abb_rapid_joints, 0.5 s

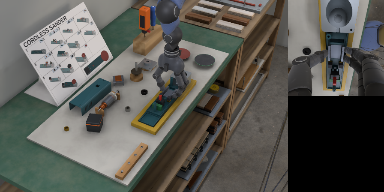R joints 88 40 -123 114 -58 -15 1, 603 -212 63, 0 1 -100, -94 34 0, 44, tips 0 -34 177, 15 33 178, -15 33 178. Torso joints 928. Base. Camera 438 1167 1158, 15 -76 -63, -98 -19 0
MoveAbsJ [87.5,39.5,-122.9,114.1,-58.4,-15.4,0.5], vmax, fine, tool0;
g_MoveTo 44.4;
Set_thumb [0.0,-34.3,176.7];
Set_index [15.2,32.5,177.8];
Set_middle [-15.2,32.6,177.9];
Set_torso [928.5];
Set_base [0.0,0.0,0.0];

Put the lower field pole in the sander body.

MoveAbsJ [87.5,39.5,-122.9,114.2,-58.3,-16.0,0.7], vmax, fine, tool0;
g_MoveTo 56.4;
Set_thumb [0.0,-38.7,176.8];
Set_index [15.2,39.1,177.7];
Set_middle [-15.2,38.8,177.9];
